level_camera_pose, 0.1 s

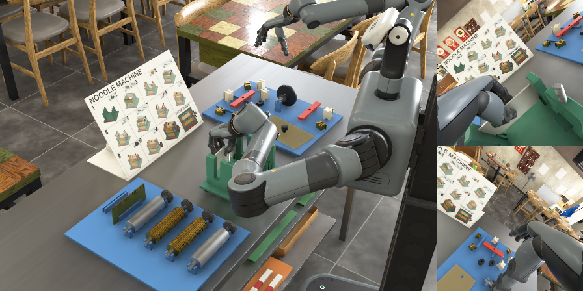R 187 870 1778, 0 100 0, -76 0 64, 96, tips 17 -13 122, 29 106 123, 6 107 125, -18 107 121. L 18 1074 1444, -3 100 4, 77 4 -64, 0, tips 17 -39 123, 24 -54 124, 6 -52 124, -13 -51 121. Base. Camera 1172, 0 59 81, 100 0 0
R547717695500600500424500564096t500500500i500500500m500500500r500500500 L504769611497600504577504436000t500500500i500500500m500500500r500500500 B500500500

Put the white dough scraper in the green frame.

L505772611497600504577504436001t503481493i499511496m500506496r500502499
